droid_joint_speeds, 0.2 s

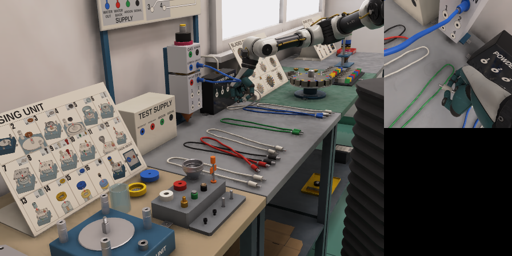R joints -7 72 102 70 -67 49, 391 -487 83, -23 41 -88, 78 -46 -42, 1, tips 18 35 105, 18 58 107, 7 45 63, -10 42 56, -22 42 51. Torso joints 335. Base. Camera 904 1006 548, -18 -92 -34, -98 20 -4

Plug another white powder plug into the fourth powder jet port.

[0.04, -0.09, -0.05, -0.37, -0.07, 1.13, 1.00, 0.000, 0.000, 0.000, 0.000, 0.000, 0.000, 0.000, 0.000, 0.000, 0.000, 0.000, 0.000, 0.000, 0.000, 0.000, 0.000, 0.000, 0.000, 0.00]
